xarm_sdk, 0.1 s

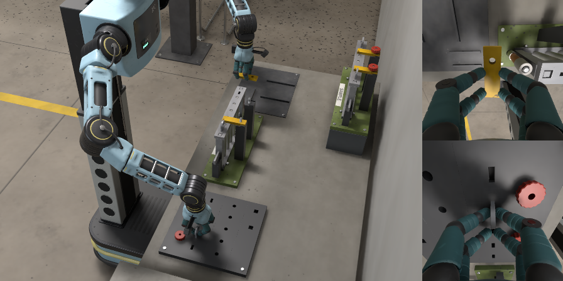R 436 -422 19, 0 17 -99, -100 0 0, 3, tips 18 -9 131, 19 10 132, -19 9 131, -19 -9 131. L 400 218 170, 0 0 -100, -2 -100 0, 17, tips 19 16 130, 19 -17 130, -19 -17 130, -19 16 130. Base. Camera 779 -1359 1319, -23 70 -68, 95 31 0
right.set_servo_cartesian([436.1, -421.6, 19.1, 179.9, 9.8, -90.2])
right.set_gripper_position(25)
right.move_thumb(18.2, -9.3, 131.5)
right.move_index(18.6, 10.2, 131.6)
right.move_middle(-18.6, 8.9, 131.1)
right.move_ring(-18.6, -9.1, 130.9)
left.set_servo_cartesian([399.9, 218.5, 169.7, -179.8, -0.2, -1.3])
left.set_gripper_position(129)
left.move_thumb(18.5, 15.9, 129.9)
left.move_index(18.6, -17.3, 130.4)
left.move_middle(-18.6, -17.0, 130.3)
left.move_ring(-18.6, 16.2, 130.1)
base.move(0.0, 0.0, 0.0)

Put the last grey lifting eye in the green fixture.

right.set_servo_cartesian([436.1, -421.8, 17.6, 179.9, 9.9, -90.2])
right.set_gripper_position(0)
right.move_thumb(18.2, -8.1, 131.2)
right.move_index(18.6, 8.1, 130.8)
right.move_middle(-18.6, 5.5, 131.1)
right.move_ring(-18.6, -6.1, 130.9)
left.set_servo_cartesian([414.6, 146.1, 199.1, -180.3, -0.3, -0.4])
left.set_gripper_position(16)
left.move_thumb(18.5, -9.0, 116.2)
left.move_index(18.6, 21.7, 104.9)
left.move_middle(-18.6, 20.9, 105.3)
left.move_ring(-18.6, -20.7, 106.6)
base.move(-0.1, 0.2, 0.0)
